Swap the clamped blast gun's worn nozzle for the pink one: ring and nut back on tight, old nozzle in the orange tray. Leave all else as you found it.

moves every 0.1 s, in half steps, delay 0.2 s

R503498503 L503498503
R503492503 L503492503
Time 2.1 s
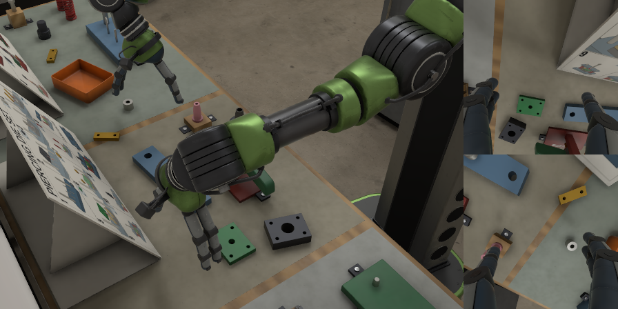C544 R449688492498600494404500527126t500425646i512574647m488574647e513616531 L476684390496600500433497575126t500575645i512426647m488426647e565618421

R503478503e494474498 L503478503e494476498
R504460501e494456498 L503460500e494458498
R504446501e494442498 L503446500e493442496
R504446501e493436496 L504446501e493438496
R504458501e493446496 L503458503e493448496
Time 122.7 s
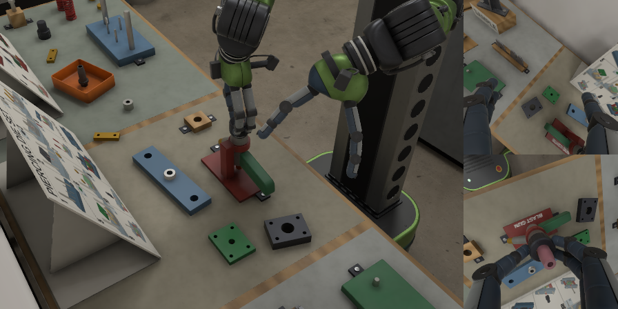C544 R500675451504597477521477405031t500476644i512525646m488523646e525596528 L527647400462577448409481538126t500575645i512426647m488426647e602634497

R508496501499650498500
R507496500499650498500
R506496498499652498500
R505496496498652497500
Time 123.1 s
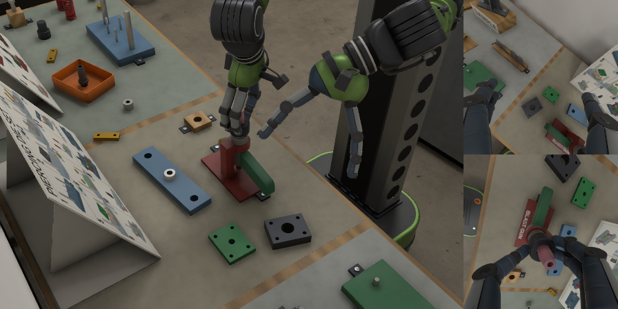C544 R501675451485597482443477421031t500476644i512525646m488523646e523595527 L528647400462577448409481537126t500575645i512426647m488426647e602634497

R504496495496644498500
R503496498496606498500
hold
Ri500482494m500477491
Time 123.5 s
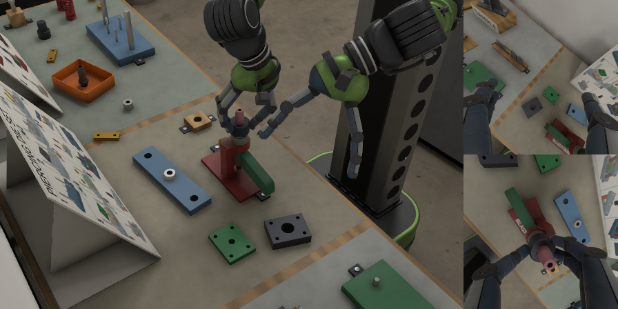C544 R502675450477597496405477478031t500476644i512524646m488524647e522598530 L528647400462577448409481537126t500575645i512426647m488426647e602634497

hold
R501498504498506501500
hold
hold
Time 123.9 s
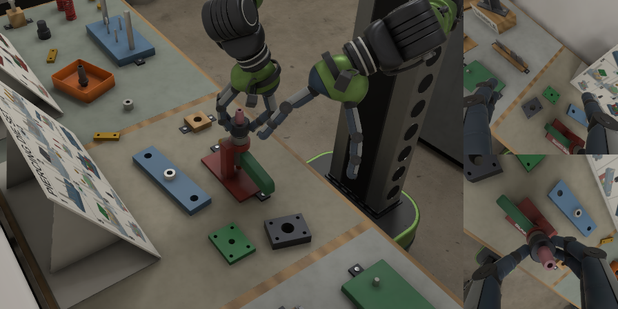C544 R502675450478598501402478503031t500476644i512524646m488525647e523600531 L527647400462577448409481537126t500575645i512426647m488426647e602634497

hold
hold
R499498506498536501500
R500498503498566501500
R501498504500564500500
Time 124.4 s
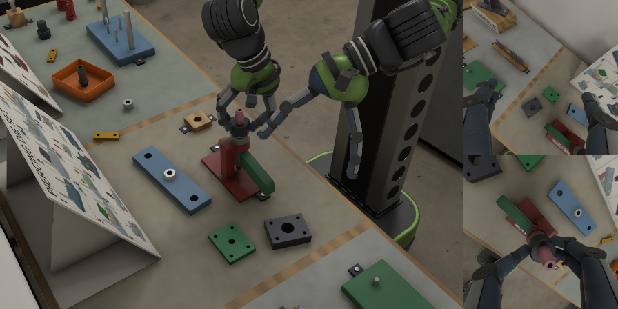C544 R502675450478598502403478504031t500476644i512523646m488525647e522599531 L527647400462577448409481537126t500575645i512426647m488426647e602634497

Rt500522492i500485495m500475491
hold
hold
R504498512500504503500t500520493i500488496
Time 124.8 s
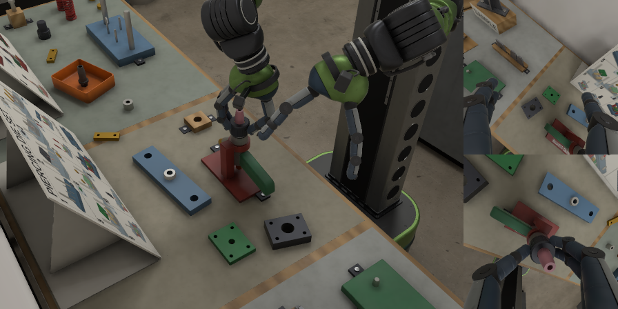C544 R501675449480598507407478531030t500477644i512521646m488526647e522601532 L527647400462577448409481537126t500575645i512426647m488426647e602634497

hold
hold
hold
Rt500510497i500495498m500487496
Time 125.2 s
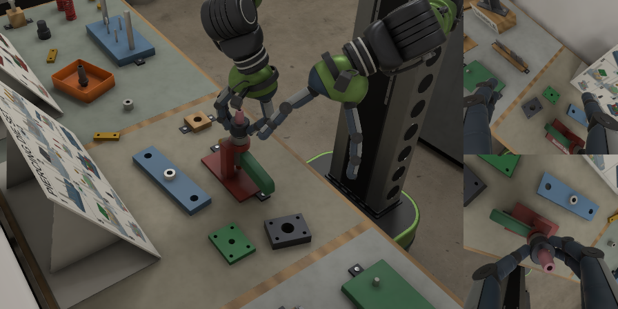C544 R501675448480598508408478533029t500477644i512520646m488526647e523601533 L527647400462577448409481537126t500575645i512426647m488426647e602634497

Rt500499500i500499500m500499500
Rt500499500i500501500m500501500
R504494512
R503474510t500499500i500500499m500502500
R502450506t500498500i500501499m500503500
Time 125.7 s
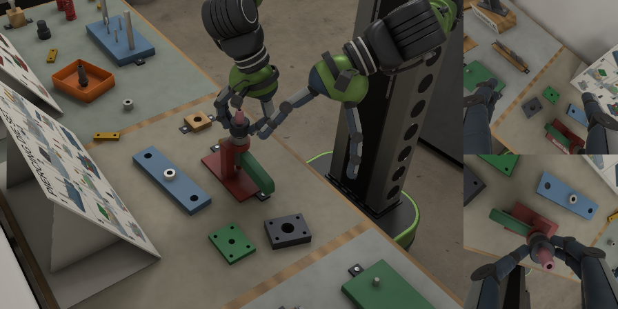C544 R501675449479598508409478534034t500474644i512523646m488527647e523602533 L527647400462577448409481537126t500575645i512426647m488426647e602634497

R500428503t500487501i500513500m500511500
R501420504t500493501i500507500m500503499
R502418516493500500500t500488501i500513501m500509500
R507422532484500499500t500484500i500516500m500514499
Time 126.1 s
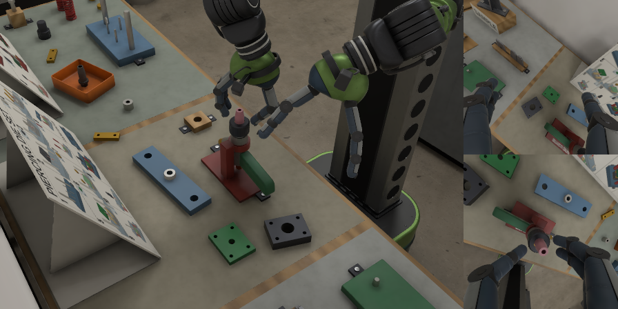C544 R502669450479597508409478534042t500470644i512527646m488531647e523603534 L528647401462576448409481538126t500575645i512426647m488426647e602634497

R514438558470498497500t500479500i500521500m500521499
R519456581458496497500t500485500i500516500m500516500
R525468602448494497500m500509500
R531474620438492497500
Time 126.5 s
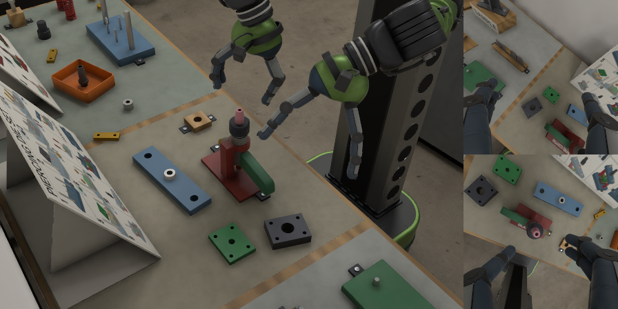C544 R502656453479598500409481536078t500451645i512546647m488546647e525611541 L528647400462577448409481537126t500575645i512426647m488426647e602634497

R532476629430492498500
R532478621433494498500
R526480601445494497500
R518486564464496499500
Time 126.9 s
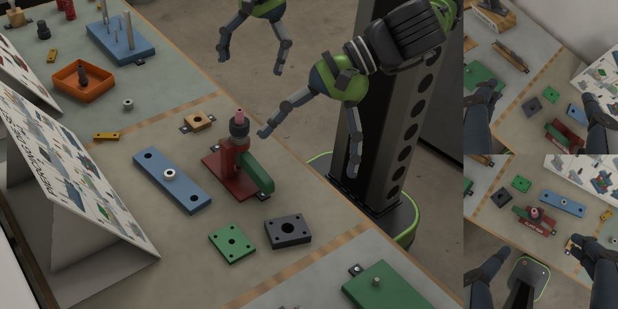C544 R507651472483591463407497536094t500443645i512555647m488555647e531629569 L527647400462577448409481538126t500575645i512426647m488426647e602634497

R509492531482498499500
hold
hold
hold
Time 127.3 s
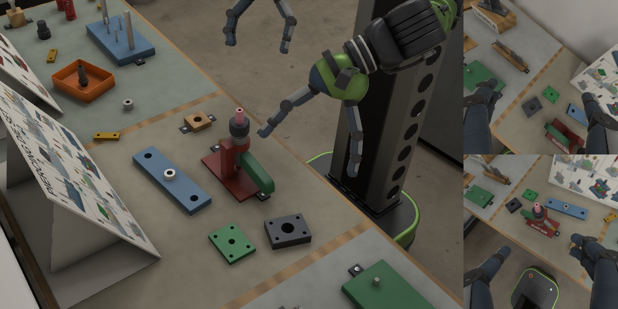C544 R510649482484582445406505534094t500443645i512555647m488555647e538635589 L528647401462576448409481537126t500575645i512426647m488426647e601634496

hold
hold
hold
hold
